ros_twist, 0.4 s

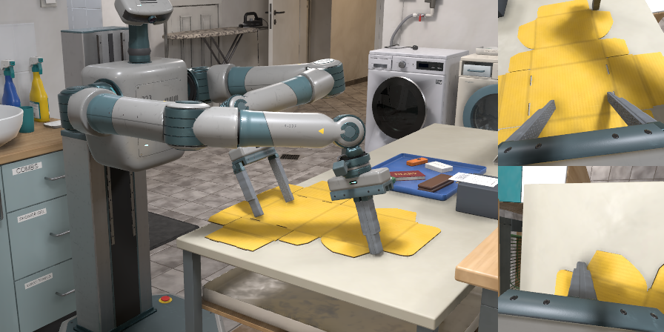R 867 -125 15, 31 0 -95, -95 0 -31, 0. L 536 -27 19, 47 0 -88, 0 -100 0, 128. Base. Camera 1411 -1330 570, -57 78 -28, 81 59 0

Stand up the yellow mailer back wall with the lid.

right_twist: {linear: {x: -0.010, y: -0.001, z: 0.054}, angular: {x: 0.01, y: 0.01, z: 0.02}}
right_gripper: {position: 0.000}
left_twist: {linear: {x: 0.001, y: 0.000, z: 0.000}, angular: {x: 0.00, y: 0.00, z: 0.00}}
left_gripper: {position: 0.128}
cmd_vel: {linear: {x: 0.000, y: 0.000}, angular: {z: 0.000}}
